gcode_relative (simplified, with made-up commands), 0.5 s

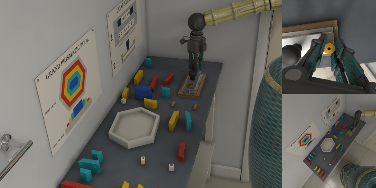R 707 -340 921, 0 0 -100, 1 -100 0, 20. Base. Camera -259 1017 1791, 60 -60 -52, -73 -68 -5

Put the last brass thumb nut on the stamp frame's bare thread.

G91 G1 X0.3 Y0.1 Z-3.7 A0.0 B0.0 C0.0 S12.7
